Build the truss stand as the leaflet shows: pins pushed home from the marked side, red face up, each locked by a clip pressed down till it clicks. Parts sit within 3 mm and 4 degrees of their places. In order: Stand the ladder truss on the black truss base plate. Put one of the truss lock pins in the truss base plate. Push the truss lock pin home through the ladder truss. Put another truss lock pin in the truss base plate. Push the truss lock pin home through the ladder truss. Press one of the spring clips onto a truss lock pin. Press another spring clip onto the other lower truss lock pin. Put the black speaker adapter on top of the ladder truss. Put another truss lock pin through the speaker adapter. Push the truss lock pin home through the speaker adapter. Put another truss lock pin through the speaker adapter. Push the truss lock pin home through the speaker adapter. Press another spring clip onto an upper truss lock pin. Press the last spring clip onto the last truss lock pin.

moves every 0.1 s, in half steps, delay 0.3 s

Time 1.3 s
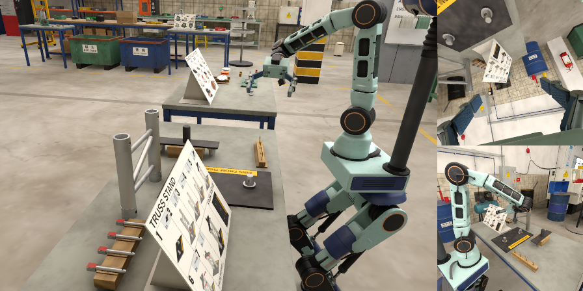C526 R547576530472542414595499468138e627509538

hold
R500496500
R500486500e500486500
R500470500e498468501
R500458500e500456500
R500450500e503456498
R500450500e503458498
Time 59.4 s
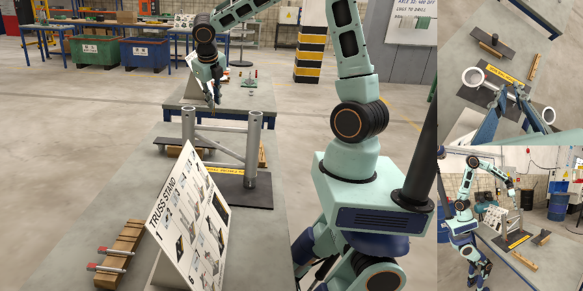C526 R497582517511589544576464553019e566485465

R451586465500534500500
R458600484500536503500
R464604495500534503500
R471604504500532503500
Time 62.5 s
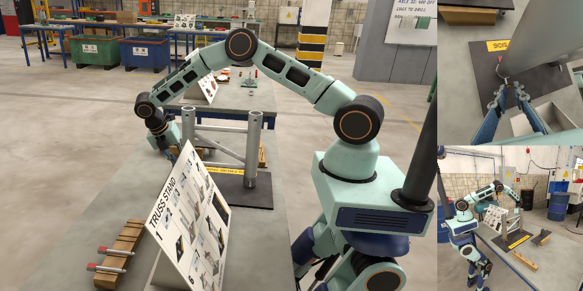C526 R471641506536590525593465491019e519532480

R500504503
R501508504
R502514503
R501520502
R500524500
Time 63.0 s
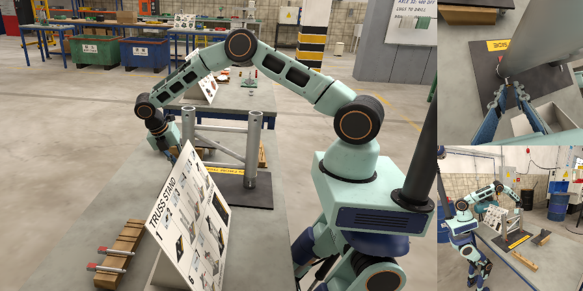C526 R471642506536590525593465491019e519532480

R500524500
R501522502
R501520502500500500500
R501520502
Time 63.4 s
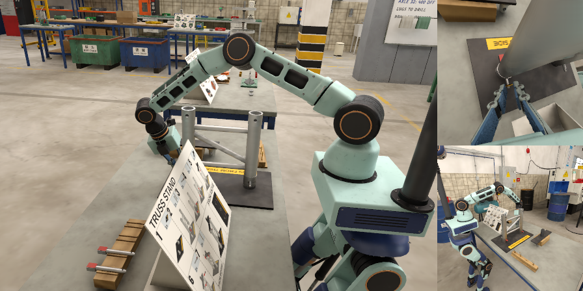C526 R471647507537590525593465491019e518535480

hold
hold
hold
hold
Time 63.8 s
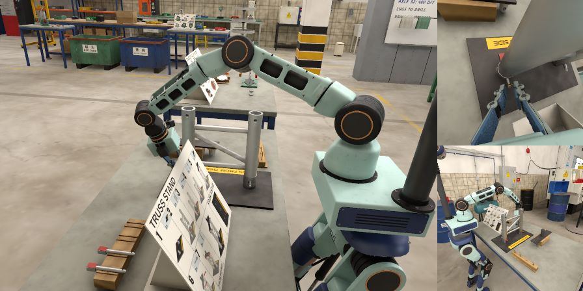C526 R471647507537589526593464490019e517537480

R501510502498500501500
R501502502500500503500
R501500502
R501500502500500503514
R500500500
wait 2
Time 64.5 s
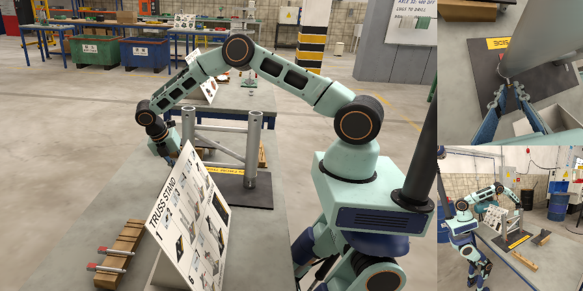C526 R471647507536590526593465490019e518535480

R497496500
R490476493
R485452486500500500507e504484495
R497426482e516460495
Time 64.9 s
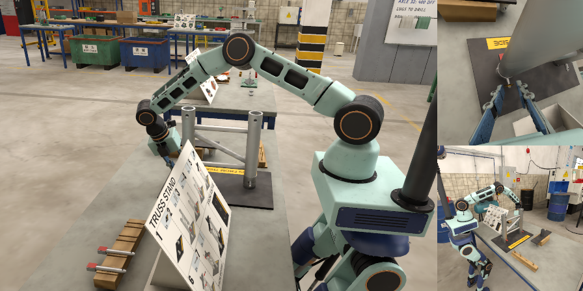C526 R471647507536590526593466490033e518535480

R518408484
R535398483
R545396483500500497500
R552396489
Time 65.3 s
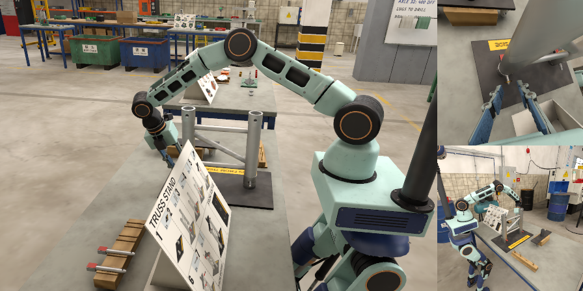C526 R469638504536590526593466490040e520530479

R555398493499498496500e563424490
R561402504498492497500e572426493
R566406521498486497500e577430489
R570422543499478496500e580438490
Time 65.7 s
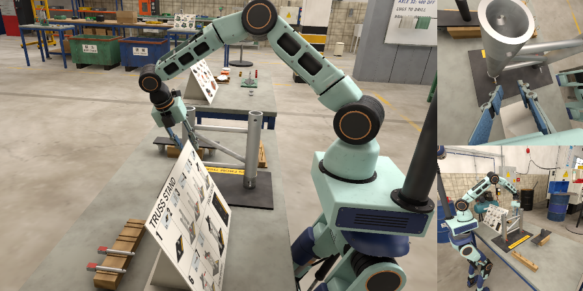C526 R479615501535590526594466490040e531511475

R571440564499470496500
R568462584498464497500
R561482591498462497500
R554502595498460497500
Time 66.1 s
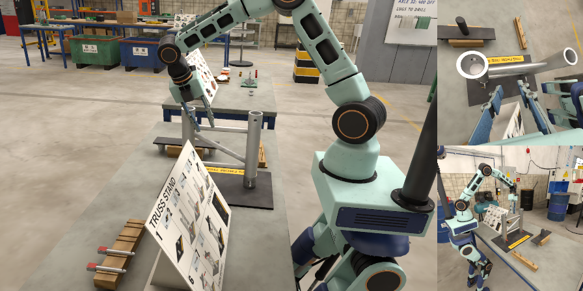C526 R492596505533590530594465501040e547496473

R549514598499460498500
R545518596499460498500
R543520597499458498500e541496521
R543520597499460498500e540500527
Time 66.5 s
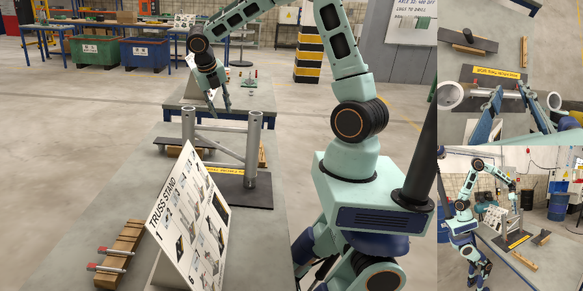C526 R506591524525590537589464528040e562488472

R543522597500460500500
R543522597500460500500
R543520597499458498500
R542520596499460498500
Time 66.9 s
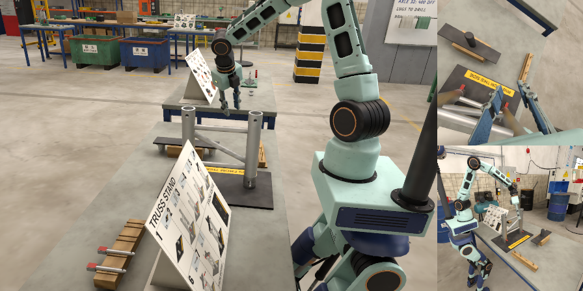C526 R516595545514590542576463554040e570487477

R542522596500460500500e548522554
R542522596498460501500
R546522601498458501500
R547528595500458500500
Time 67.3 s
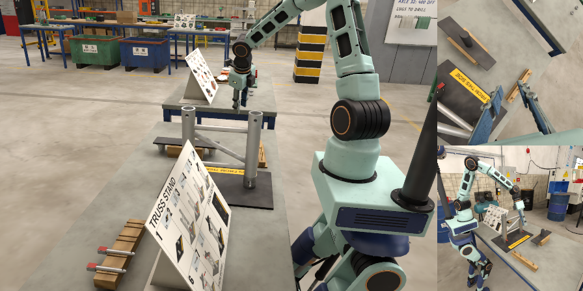C526 R526600566502590543555463575040e578490485

R551536591500460500500
R557552579500464500500
R565568566500468500500
R566582541502476499500e564564545
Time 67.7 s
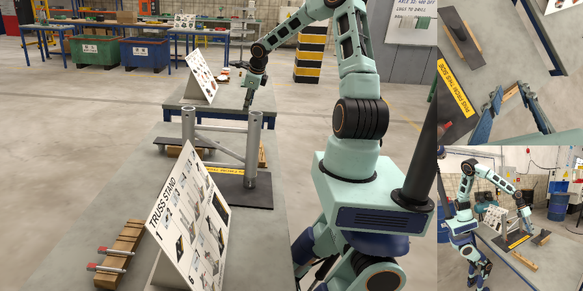C526 R536605587489591541530464588040e591498499

R564590519503484500500
R557588499503492500500
R547578492
R528562494
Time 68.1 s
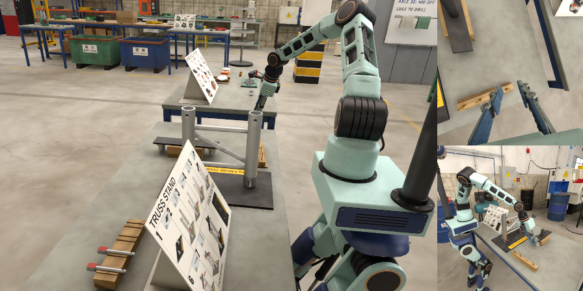C526 R550619601481591537508464593040e606513512

R513546500
R499530506
R496522505
hold
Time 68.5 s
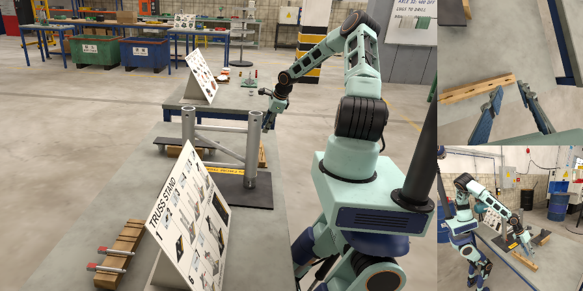C526 R560636601480591537505463593040e612520515

R500502503
hold
hold
hold
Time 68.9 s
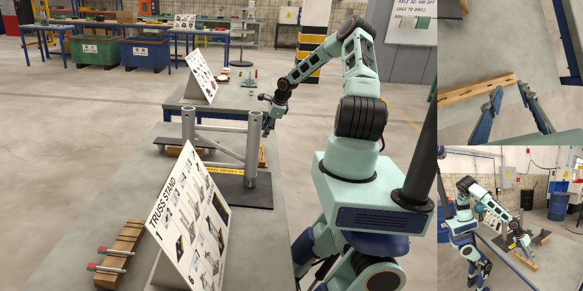C526 R560641602480591537505463593040e610523517

hold
R496514505500498500494
R493528510
R490536513499500498500
R489532516
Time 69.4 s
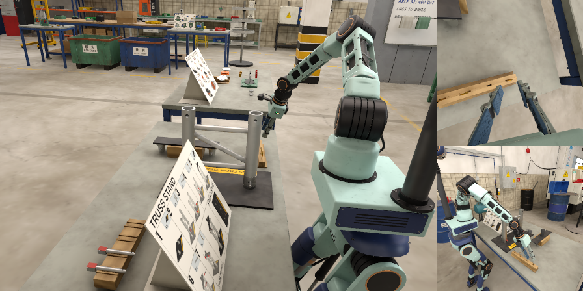C526 R560641602480591537505463593040e610523517

R491526512
R495516506500500500500
R498508504
hold
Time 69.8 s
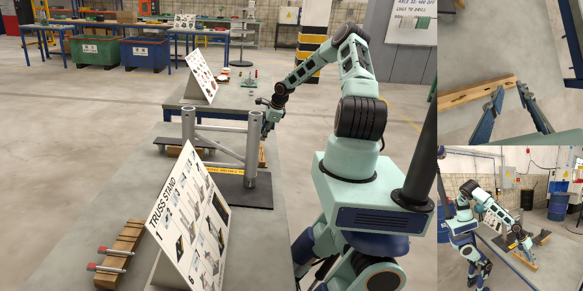C526 R558648605480591536504464593034e608529521

hold
R502500499500500500466
hold
hold
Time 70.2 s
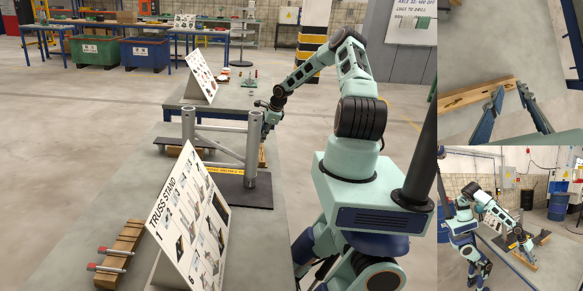C526 R558650606480591536504464593034e607531522

hold
hold
hold
hold
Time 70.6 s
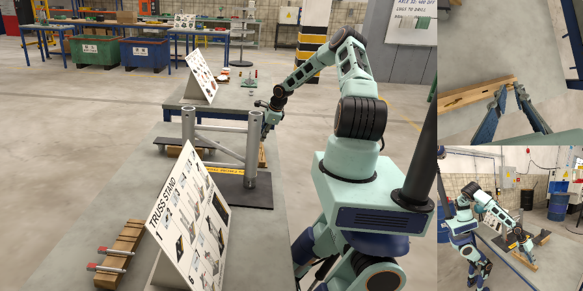C526 R558650606480591536504464593019e607531522

hold
R500472500
R498444497
R492424486496508501500
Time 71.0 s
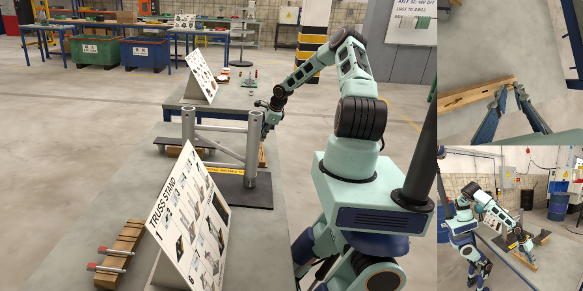C526 R558650606480591536504464593019e607531522

R482416473490516500500e494448472
R474412459484522499500
R470410450483528500500
R465414444483530500500
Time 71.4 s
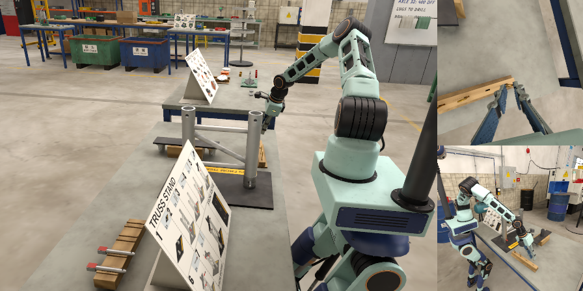C526 R557638604481592535508466593019e607525519

R465416441482532499500
R466420438482530499500
R464422432484530499500
R463430428486528498500e477456457
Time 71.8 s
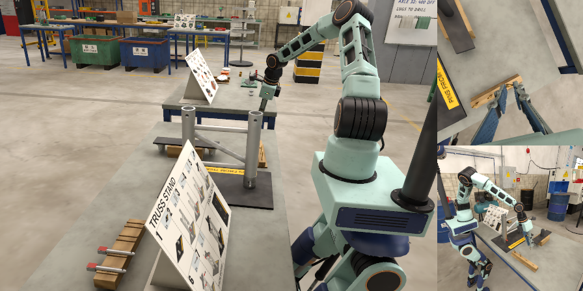C526 R550619593487595528528476593019e602511511

R463434425486528498500
R464440419489528498500
R463444415490526497500
R461450409492524496500
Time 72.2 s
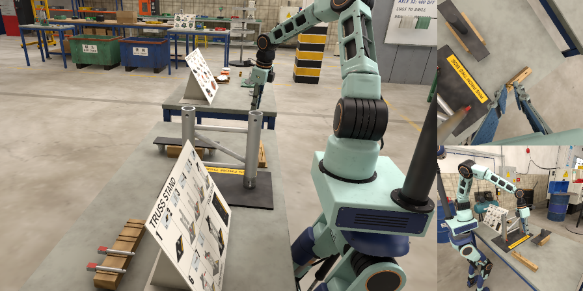C526 R542602578493598520548485587019e596500501

R463458408492524496500
R465464404494522495500
R464468402495520494500e481476449
R462474401496520495500e484478452
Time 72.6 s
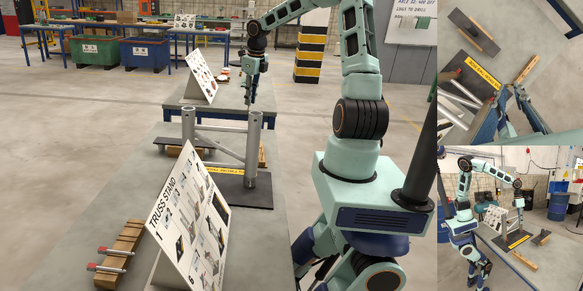C526 R534591559498599515563489577019e590491489

R465478401498520494500e482480453
R467480403497520492500
R467484400498520494500
R468496398500524493500
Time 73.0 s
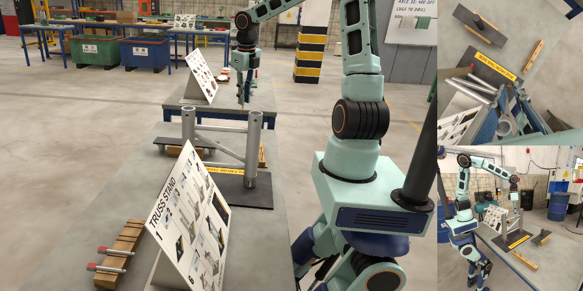C526 R526584538504599513574489566019e586485477

R474510396501528492500
R483534405504530492500
R496554418508532491500
R507574437508534491500
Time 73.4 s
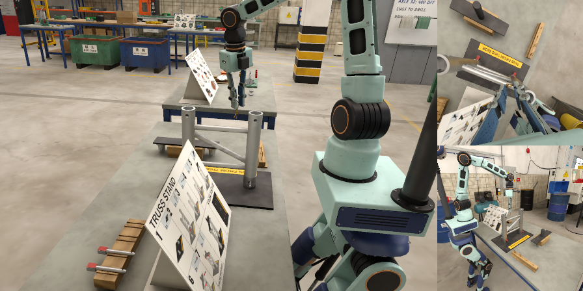C526 R519582516511599512584484552019e581482467

R517590457510532493500e467518533
R526600475511530492500
R530600487512528493500
R531600494514526495500
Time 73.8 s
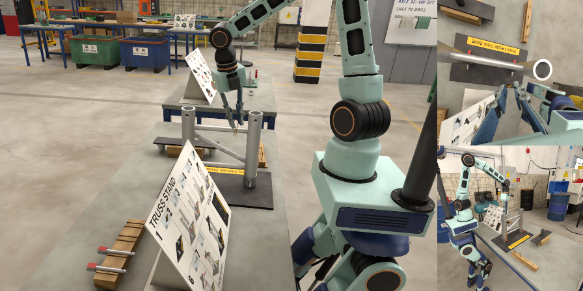C526 R518596500521597514592476530019e576482465

R533602497514526495500
R533596500511524494500e446542541
R530588500509522496500e449544539
R522570506508516497500e459536529
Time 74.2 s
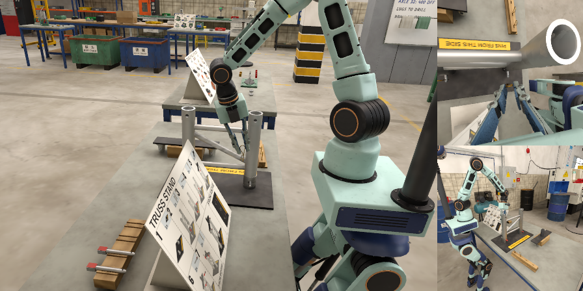C526 R525618497530594517595468507019e565488475

R513546510504508499500e474526519
R507530512e486516515
R502520513e491512512
R500512510e495508506
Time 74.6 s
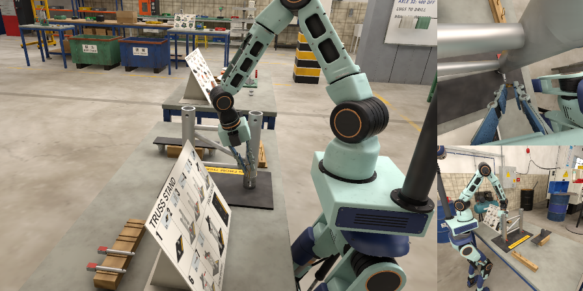C526 R530635498536591518593465492019e554498483

R500506507e496504505
R500502503e500502503
hold
hold
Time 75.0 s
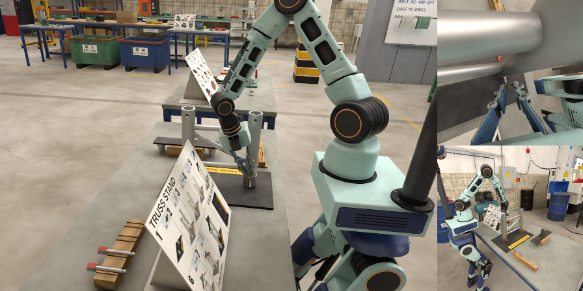C526 R531639500536591518593465491019e552501485

hold
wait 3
R499504498500502497500
R499506498502502496500
R500506500
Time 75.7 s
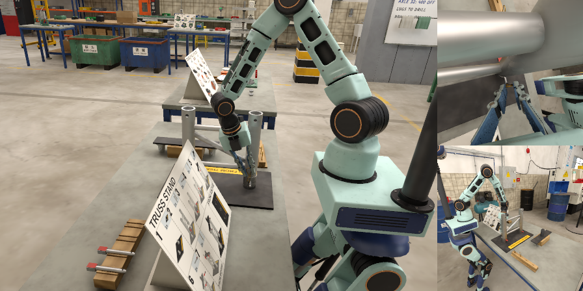C526 R531639501536591518593465491019e551501486

R503506500
R503506500
R501506502
R501504502
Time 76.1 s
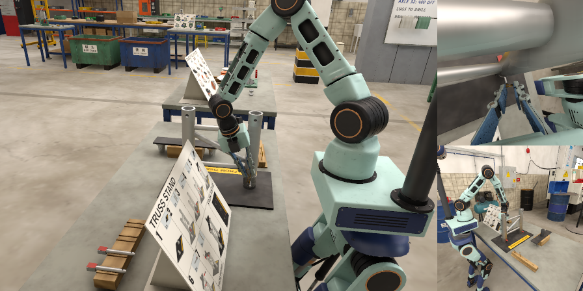C526 R531641500538591519593463490019e550502486

R500504500
R500504500
hold
hold
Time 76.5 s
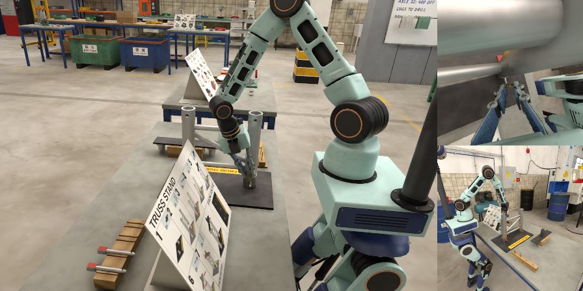C526 R531642501538591519593463490019e549503487

hold
R498502501
R498506501499500498500
R498514501
R500522503
R500524503
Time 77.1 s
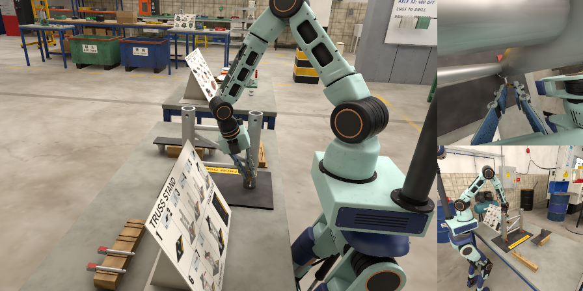C526 R531642501538591519593464490019e549503487

R500524500
R502522499
R500518500
R500518500
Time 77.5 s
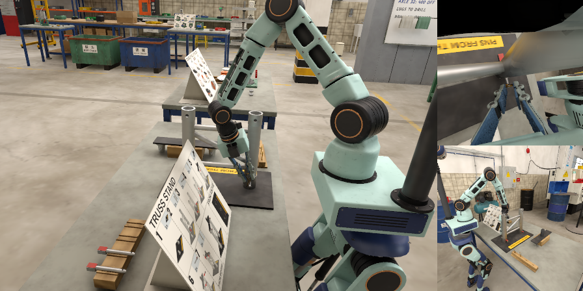C526 R531646501539590518592463490019e546506488

hold
hold
hold
hold
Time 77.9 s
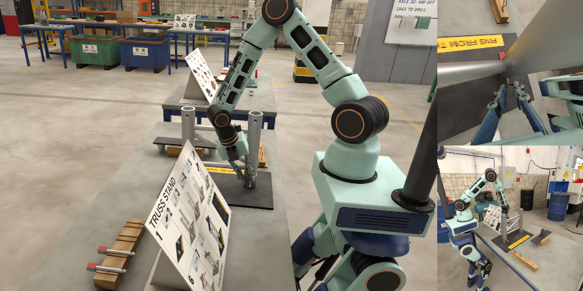C526 R531648501539590519592462490019e544508488

R503508500498500504500
R503502500501500504500
R502500499
R500500500500500500514
hold
